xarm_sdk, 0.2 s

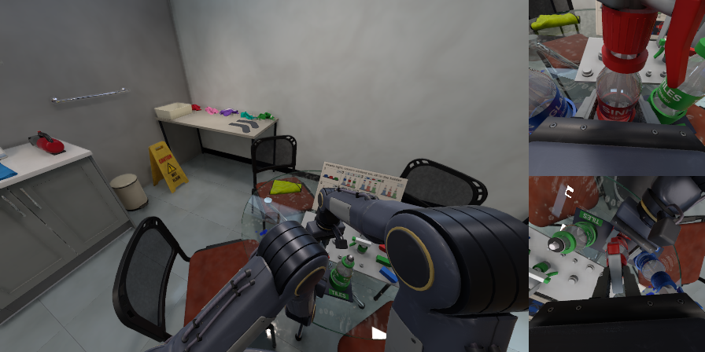R 447 -132 198, 0 0 -100, -34 94 0, 20. L 448 -133 70, 83 -31 -47, -36 -93 -1, 57. Base. Camera 60 11 758, 81 11 -57, 13 -99 0
right.set_servo_cartesian([446.8, -132.3, 198.5, 180.0, 0.2, -160.1])
right.set_gripper_position(153)
left.set_servo_cartesian([448.4, -132.5, 69.6, -179.1, -62.0, -21.8])
left.set_gripper_position(437)
base.move(0.0, 0.0, 0.0)

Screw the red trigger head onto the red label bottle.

right.set_servo_cartesian([446.5, -132.2, 197.9, 179.9, 0.2, -160.0])
right.set_gripper_position(307)
left.set_servo_cartesian([448.4, -132.6, 69.9, -179.5, -62.0, -21.5])
left.set_gripper_position(394)
